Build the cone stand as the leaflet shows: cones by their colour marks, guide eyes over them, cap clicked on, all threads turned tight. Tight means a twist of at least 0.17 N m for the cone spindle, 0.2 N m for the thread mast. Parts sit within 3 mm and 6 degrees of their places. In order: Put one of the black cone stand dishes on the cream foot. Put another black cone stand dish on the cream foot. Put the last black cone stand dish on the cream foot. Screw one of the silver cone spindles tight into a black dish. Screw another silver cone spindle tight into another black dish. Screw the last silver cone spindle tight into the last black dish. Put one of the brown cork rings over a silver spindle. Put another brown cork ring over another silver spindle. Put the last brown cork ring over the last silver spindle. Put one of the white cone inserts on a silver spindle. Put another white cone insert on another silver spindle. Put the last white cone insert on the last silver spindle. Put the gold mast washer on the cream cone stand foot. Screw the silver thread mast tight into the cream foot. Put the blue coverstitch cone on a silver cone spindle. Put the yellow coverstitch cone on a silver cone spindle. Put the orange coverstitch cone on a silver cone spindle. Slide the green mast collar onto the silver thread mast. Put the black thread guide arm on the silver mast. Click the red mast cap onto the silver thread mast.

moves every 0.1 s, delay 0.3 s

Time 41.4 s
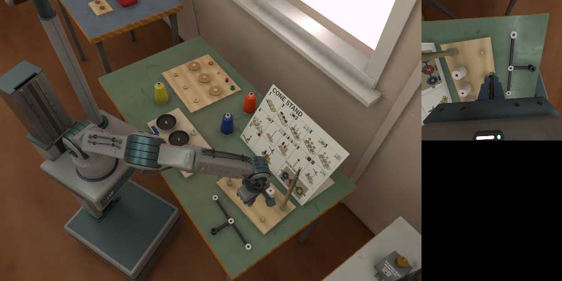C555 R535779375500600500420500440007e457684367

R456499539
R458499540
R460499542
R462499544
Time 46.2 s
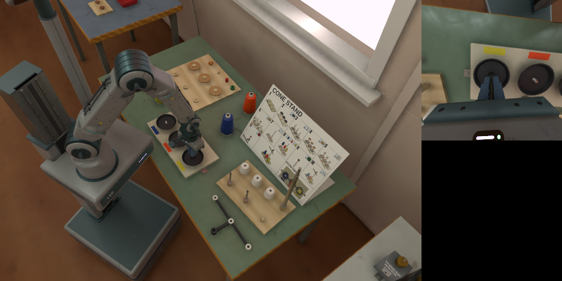C555 R480797437500600500435500576008e447658418

R499501502501556501500
R499501503501556501500
R499501503501556501500
R499501503501556501500
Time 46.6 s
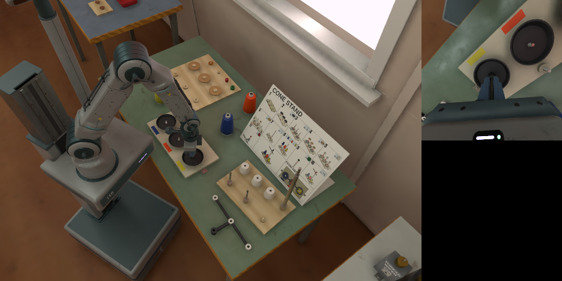C555 R480796436501600499512501599008e445658426

R499501503501556500500
R499501503501556500500
R499501503501556501500
R500501503501555500500
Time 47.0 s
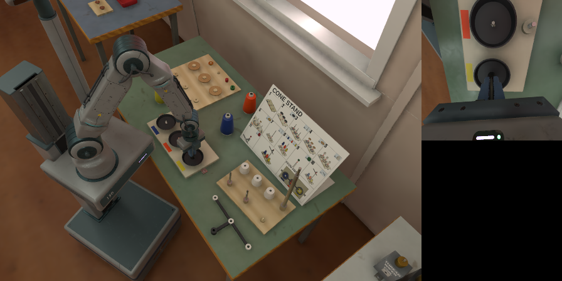C555 R480796436500600499581500558008e443658434

R500502503501553500500
R500502503501548500500
R500502503501530500500
R500502503501511500513
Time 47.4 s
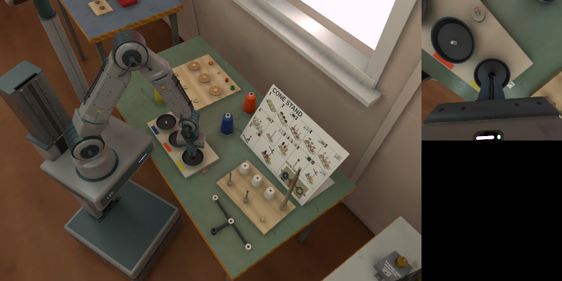C555 R480796436500600499598500480008e440659441

hold
hold
R499500500
hold
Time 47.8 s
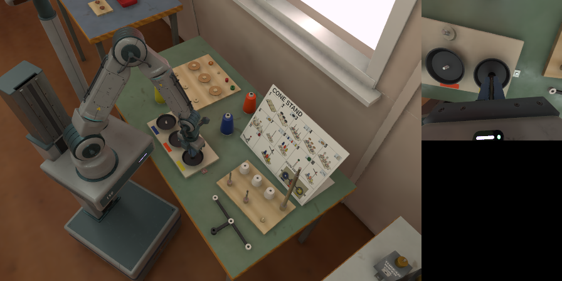C555 R481796436501600499579499438012e439660446

hold
hold
R500500499500485500500
R500500499500469500500
